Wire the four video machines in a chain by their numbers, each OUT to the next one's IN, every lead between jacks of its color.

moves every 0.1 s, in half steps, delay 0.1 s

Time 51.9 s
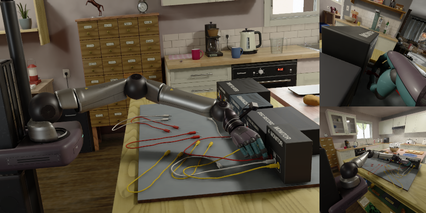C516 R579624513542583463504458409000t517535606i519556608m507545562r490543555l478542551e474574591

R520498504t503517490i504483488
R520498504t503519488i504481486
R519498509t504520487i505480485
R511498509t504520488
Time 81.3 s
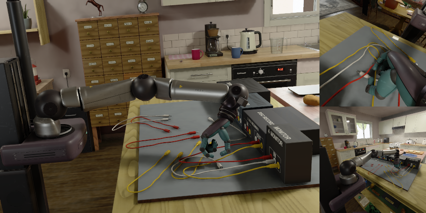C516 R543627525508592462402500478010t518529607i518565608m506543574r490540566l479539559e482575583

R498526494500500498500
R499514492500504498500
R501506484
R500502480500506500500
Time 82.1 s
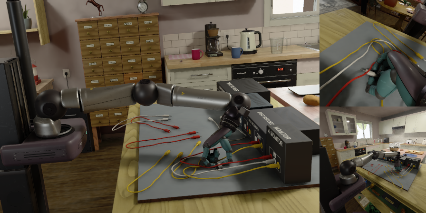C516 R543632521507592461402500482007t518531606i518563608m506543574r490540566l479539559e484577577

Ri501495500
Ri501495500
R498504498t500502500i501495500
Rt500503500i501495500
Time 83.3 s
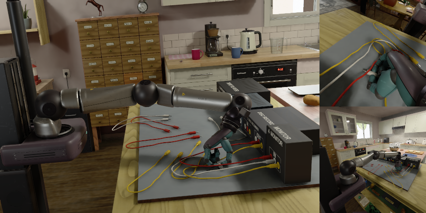C516 R543632521507592461402500482000t518535605i519555607m506544569r490540561l479540555e484577576

R495498510
R494492523m500500497r500501497l500501498
R491482541500496498500
R492468549501490492500t501515492m500500497l500501498
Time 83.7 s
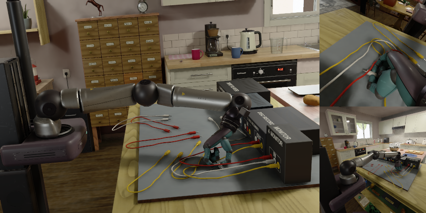C516 R543632523507592461402500482000t518535606i519555607m506544565r491541558l479540553e483576580

R495450543503480486500t501510495i502490495m500501498r499501498e475462590
R502442528505470484500t500507497i501493497m500501498l500501499
R509446513503462484500t501507497m500501499r499501499l500501499
R514458503503458486500r500502499
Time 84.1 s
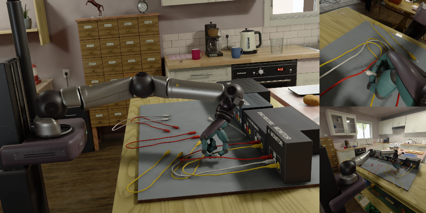C516 R543624530518592465405508470000t517535606i519556608m506545563r490542556l478541551e478569594

R518470499501456488500
R520476496501454490500
R522482496501454490500
R522484496503454492500
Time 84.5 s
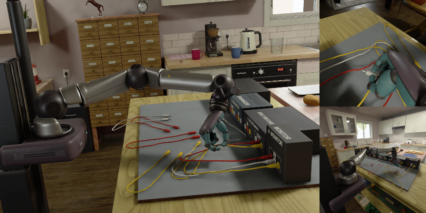C516 R547619530533590473416514447001t517535606i519556608m506545562r490543555l478542551e473564602

R524484496503454492500
R524484496502452494500e484478521
R526486500500452494500
R525488506498454498500
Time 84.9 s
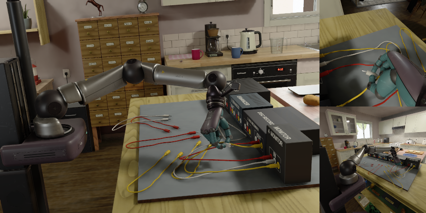C516 R552617530543589485434519427001t517535606i519556608m506545562r490543555l478542551e470560606

R527488512496454500500
R526488518490456505500
R526490526485458507500
R525490534477462510500
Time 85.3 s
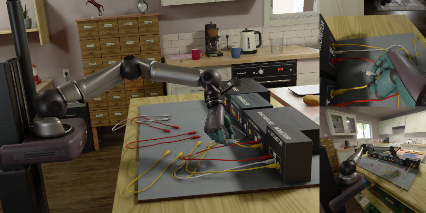C516 R557615533545589493456516412001t517535606i519556608m506545562r490543555l478542551e468557608

R526492544473466512500
R524494546467470513500
R524496550465470513500
R522498548463472511500
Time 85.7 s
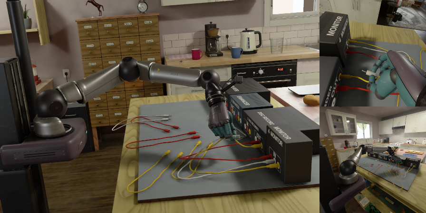C516 R561614540540591487474498404001t517535606i519556608m506545562r490543555l478542551e465562614

R522500548463472511500
R522506546465472509500e479564536
R523516540464474507500e482570529
R525528532468476505500
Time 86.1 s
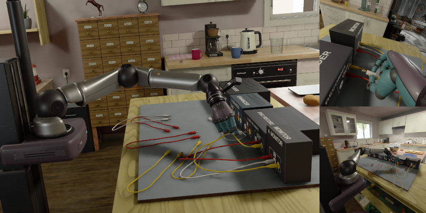C516 R564614548538589474491476403001t517535606i519556608m506545562r490543555l478542551e462572620

R522540522472478502500
R517546511478482502500
R512540503484488501500
R508530499490492501500
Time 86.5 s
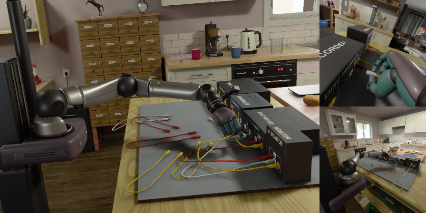C516 R568621552540585465503461408001t517535606i519556608m506545562r490543555l478542551e460582622

hold
R500506498498498498500
hold
hold
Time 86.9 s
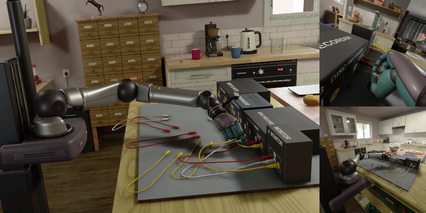C516 R569624552541583463505458410001t517535606i519556608m506545562r490543555l478542551e460585622

hold
R504498498500504500500
R508498499500508500500
R512498499500510500500
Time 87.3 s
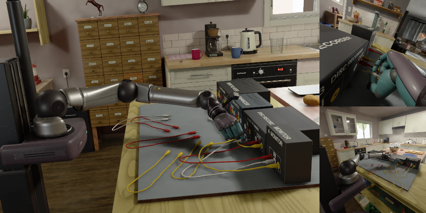C516 R570623552541583462503458410001t517535606i519556608m506545562r490543555l478542551e461585621

R514498497500508500500
R514498497500506500500
R514498497
R514498499
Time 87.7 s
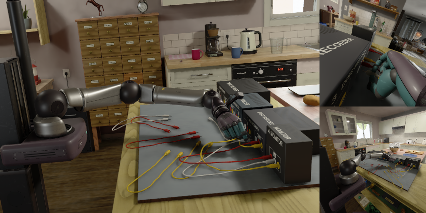C516 R572623552539583461499457410001t517535606i519556608m506545562r490543555l478542551e464585618

R514498499
R512498499502500500500
R512498499
hold
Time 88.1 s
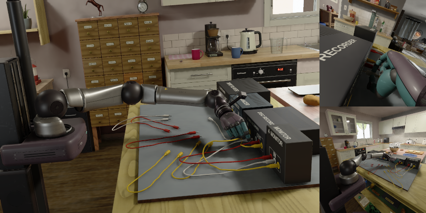C516 R575623552539583461499458409001t517535606i519556608m506545562r490543555l478542551e466585615

hold
Rt501509496i502491495
Rt501510495i502490494
R500500498t502512494i503489493
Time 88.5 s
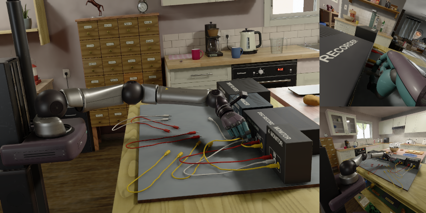C516 R575623552539583461499458409000t517535606i519556608m506545562r490543555l478542551e466585615

Rt502513493i503487492
R502500498t503519489i504482488r500500501
R504498500t504522486i505480485
R508498501
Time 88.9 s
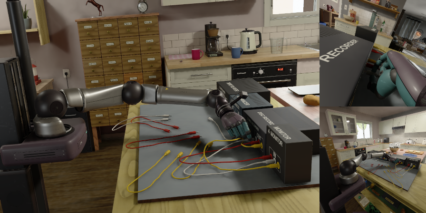C516 R576624552539583461499458409000t517535606i519555608m506545562r490543556l478542551e466585614

R510498503t503520487i504481486
R512498503t504521487i505480486r500500499
R516498501t504522486i505479485
R516498503
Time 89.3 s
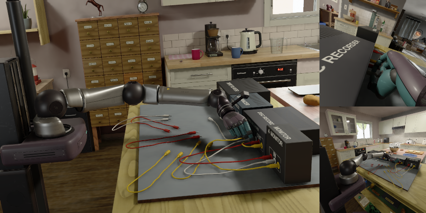C516 R577623552539583461499458409000t516536606i519556608m506545562r490543556l478542551e468585613

R512498505
hold
R508500505
R504502502
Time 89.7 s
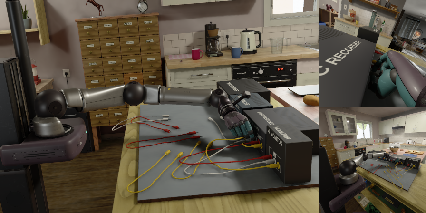C516 R578623553539583461499458409000t516536606i518556609m506545562r490543556l478542551e469585611

R498500498
R496500496
hold
hold
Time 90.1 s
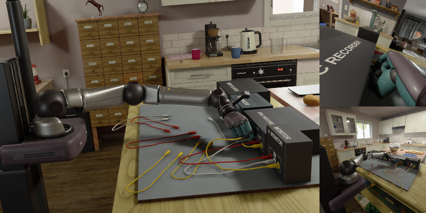C516 R578623552539583461499458409000t516536606i519556609m506545562r490543555l478542551e468585612

R498498498
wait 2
Rt504520487i505481486m500500501r500500501l500500501
Rt502511494i502490493m500499505r500498503
R498498498t501499500i500502498m500498508r500498506l501498505
Rt501495501i499507499m500499506r500498509l501497508
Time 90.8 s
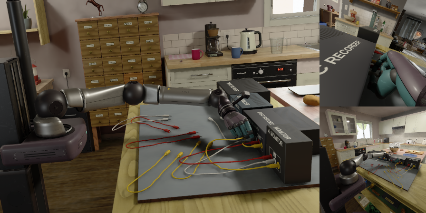C516 R578623552539583461499458409000t517536606i518557608m507544567r490541559l478541552e468585613

Rt501494502i499507500r500499508
Rt501495501i499506500m500500502r499500506
Rt500499499i500502500m500500502r499500504
Ri500499500m500500504
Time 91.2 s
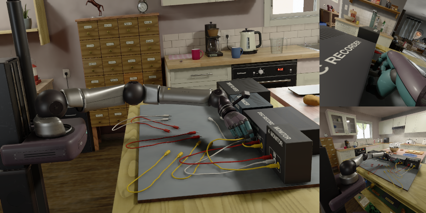C516 R578623553539583461499458409008t518530607i518564608m507543571r490540567l479539559e468585613

R494494498
R490484497m500501503
R478472498t500498500i500503500
R457462495502498502500r501500499
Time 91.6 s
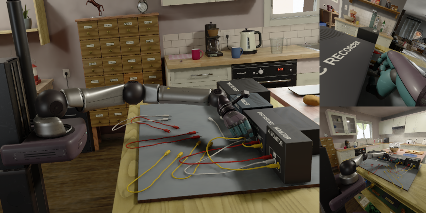C516 R576622552539583461499458409008t517530606i518563608m507544575r490540568l479539559e467584614

R448462500506492504500t500498500
R448470504513480509500r500500498e458446551
R461480511517470513500m500500499
R471488512519462517500
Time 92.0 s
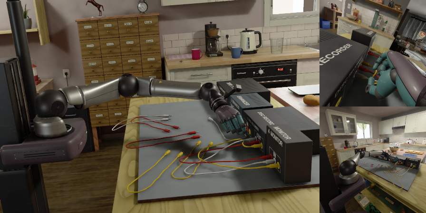C516 R569617553539587469509463407011t517529606i518566608m507544575r490540567l479539559e460576622

R479490514520460519500
R483492513518458521500
R487492515518458521500
R489494515516458521500
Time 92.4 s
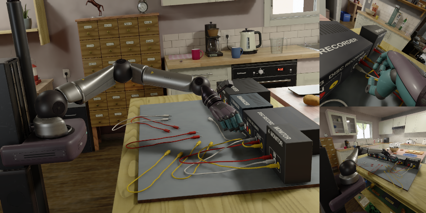C516 R566616557533593488535476410011t518529606i518566608m507544574r490540566l479539559e457558622

R489494515514458521500
R489494515512456521500
R489494515512454519500
R491496515509454515500
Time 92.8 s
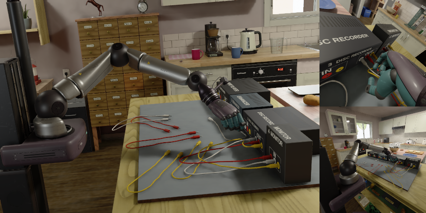C516 R564615560523597501559488420011t518529606i518566608m507544574r490540566l479539559e456540613

R491496515509454513500
R491498517509452511500
R489498515509452509500
R489498515508450505500
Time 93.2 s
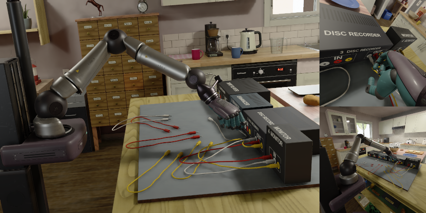C516 R562615563513598511579496438011t518529606i518566608m507544574r490540566l479539559e457527598

R489498515508450503500
R491498517510450503500
R491498517510452501500
R491498517512452501500
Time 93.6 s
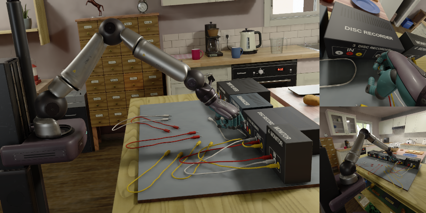C516 R560616566507598519593501463011t518529606i518566608m507544574r490540566l479539559e457518579

R489500517512452499500
R489500517514450499500
R491502517516452499500
R491502517518452499500e512516397
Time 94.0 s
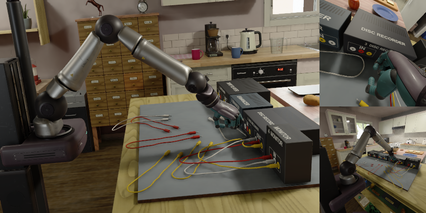C516 R559616570500596527600502490011t518529606i518566608m507544574r490540566l479539559e458516559

R491502517518452499500
R489504517518452499500
R491502517518456499500
R491502515516462499500
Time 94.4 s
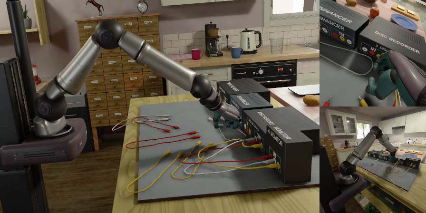C516 R557616573492593535598502518011t518529606i518566608m507544574r490540566l479539559e461520545

R493502511514470501500
R495502508510476501500
R496502504506484502500
R496500502
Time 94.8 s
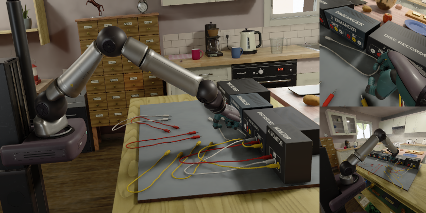C516 R556617575486591539594501533011t518529606i518566608m507544574r490540566l479539559e463525540

hold
hold
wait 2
B500503500
B500513500
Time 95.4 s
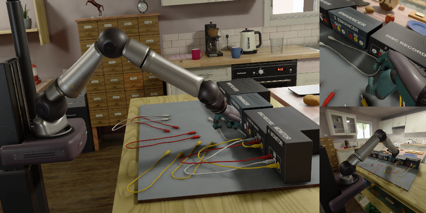C516 R556617575485591540594501534011t518529606i518566608m507544574r490540566l479539559e463525540

B500526500
B500540500
B501551500
B501560500
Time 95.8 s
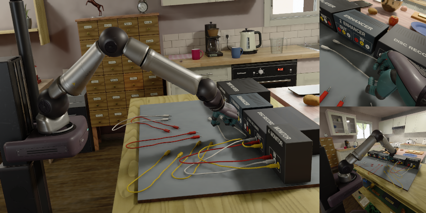C516 R555617589485591540594501534011t518529606i518566608m507544574r490540566l479539559e463525555

B501565501
B500566501
B500564500
B501559500
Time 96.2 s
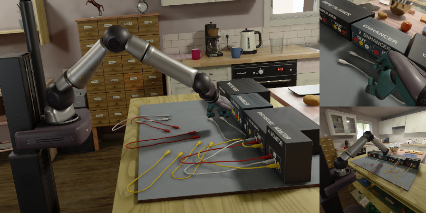C516 R554617617485591539594501534011t518529606i518566608m507544574r490540566l479539559e461525582

B501552500
B501542501
B500529500
B500515500
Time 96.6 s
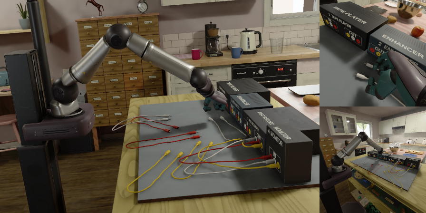C516 R553617636485591539594501534011t518529606i518566608m507544574r490540566l479539559e460525600

hold
hold
hold
hold
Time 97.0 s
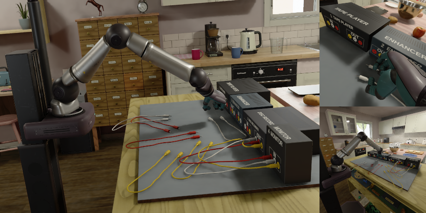C516 R553617636485591540594501534011t518529606i518566608m507544574r490540566l479539559e460525601

hold
hold
hold
R498500500
R496510502
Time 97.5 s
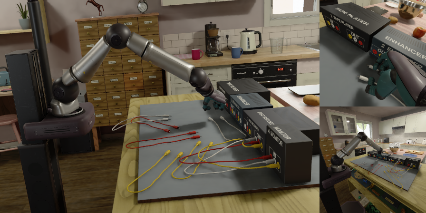C516 R553617636485591539594501534011t518529606i518566608m507544574r490540566l479539559e460525601

R495524508
R493546515
R491562519500500498500t500505500i500495500
R489568519
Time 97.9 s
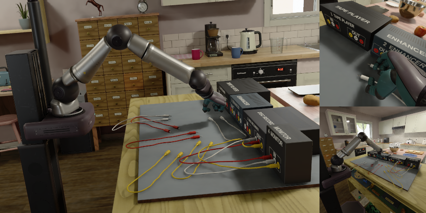C516 R552622638485591540594501534011t518529606i518566608m507544574r490540566l479539559e462528600

R491562517i500495500
R493544513i501495500
R496526506t500501500i501495500
R496512502t500501500i501495500
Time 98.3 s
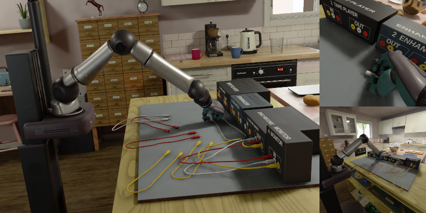C516 R551632640486591539594500534003t518534606i518559608m507544574r490540566l479539559e465532599

R498504500t500498500i500499500
Rt500504498i500495497m500500499r500501498l500501499
Rt501510495i502490494m500500497r500500497l501500498
Rt502514493i503487492r500500497l501500497
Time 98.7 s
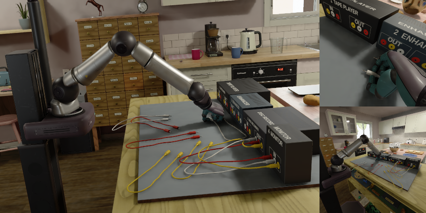C516 R551632641486591540594500534001t518534605i519556607m507544573r490540565l479539559e465532599

Rm500500497r500500497l501500497
Rt501514493i502487493m500500497r500500497
Rm500500497r500500497l500500498
R498496500m500500497r500500497l500500498
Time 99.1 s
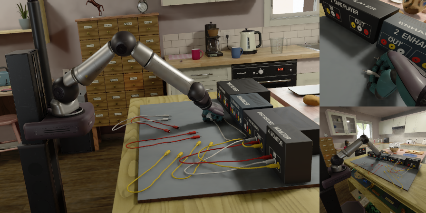C516 R551632641486591540594500534000t518535605i519556607m507544569r490540562l479539555e465532598

R498486500m500500497l500501498
R498470502500502500500i502486492m500500497r500501497l500501498
R498450504500508502500t501512494i501488493m500500497l500501498
R497440510500516502500t501508496i501492495m500500497r500501498l500501498
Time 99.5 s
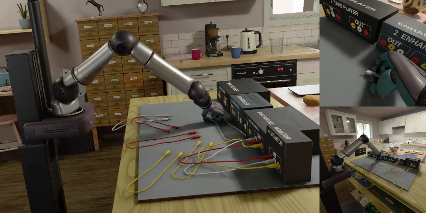C516 R551630641486591540594500534000t518535606i519556608m507544565r490540558l479540553e463529600

R497444518498528506500t501506497i500494496m500501498r500501498
R500458522497536508500l500501499
R502468528497544508500i500494497r500501499
R502480528499546508500r500502499
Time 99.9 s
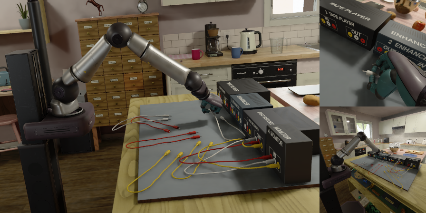C516 R551621644489591541598504518001t518535606i519556608m507545563r490541556l478541551e459521608

R500486530499548508500
R500492528499546510500
R500494530499546510500
R500496528501548510500
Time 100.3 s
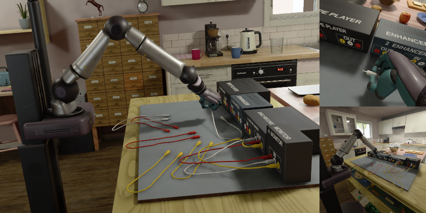C516 R552619649495591542599509491001t518535606i519556608m507545563r490543556l478542551e456517623

R500496530501548510500
R500496528501548510500
R502494530503548508500t501508496i501493496
R502496530503548508500t501507496
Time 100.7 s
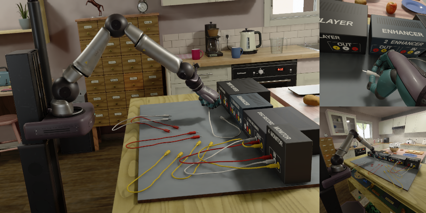C516 R552619654502590543592515465001t518535606i519556608m507545563r490543556l478542551e453517643

R502496530505548508500t501506497i501494497
R500496528505548508500
R502494528505548508500
R500494528505548508500
